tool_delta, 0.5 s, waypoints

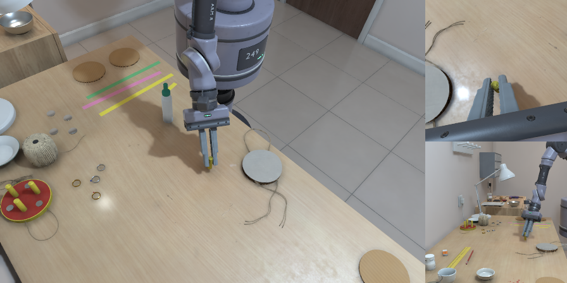R 32 687 487, 13 83 -54, -97 0 -23, 12. Camera 731, 4 78 63, 100 -6 0

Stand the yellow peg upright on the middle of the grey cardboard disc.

R534425471503500494498
